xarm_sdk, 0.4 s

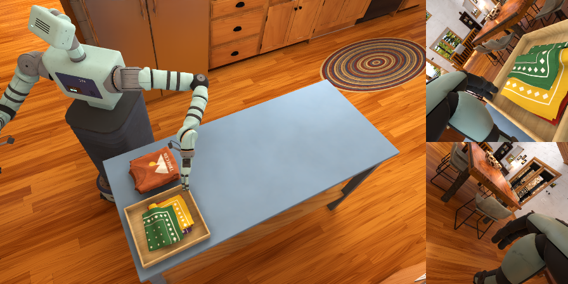R 543 -197 1011, 26 5 -97, 95 16 26, 46, tips 12 10 105, 17 69 106, 3 69 106. L 332 569 965, 20 6 -98, -94 -27 -21, 80, tips 12 7 104, 18 -86 105, 3 -86 106. Base. Camera 864 794 2098, -55 -11 -82, -24 97 3
right.set_servo_cartesian([542.7, -197.2, 1011.4, 164.8, -0.3, 99.9])
right.set_gripper_position(483)
right.move_thumb(12.5, 10.4, 104.6)
right.move_index(17.4, 68.8, 106.0)
right.move_middle(3.2, 68.9, 105.7)
left.set_servo_cartesian([332.4, 569.4, 965.1, -168.1, 0.1, -73.7])
left.set_gripper_position(845)
left.move_thumb(12.2, 6.9, 104.1)
left.move_index(18.2, -86.0, 104.7)
left.move_middle(3.3, -85.6, 105.6)
base.move(0.0, 0.0, 0.0)

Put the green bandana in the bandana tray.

right.set_servo_cartesian([542.6, -197.3, 1011.4, 164.8, -0.3, 99.9])
right.set_gripper_position(850)
right.move_thumb(12.5, -10.2, 102.7)
right.move_index(17.4, 89.6, 104.0)
right.move_middle(3.2, 89.5, 104.7)
left.set_servo_cartesian([329.3, 566.8, 1001.4, -166.4, 0.1, -74.2])
left.set_gripper_position(850)
left.move_thumb(12.3, 10.6, 103.3)
left.move_index(18.1, -89.0, 104.0)
left.move_middle(3.3, -89.9, 105.3)
base.move(-0.1, 0.1, 0.0)
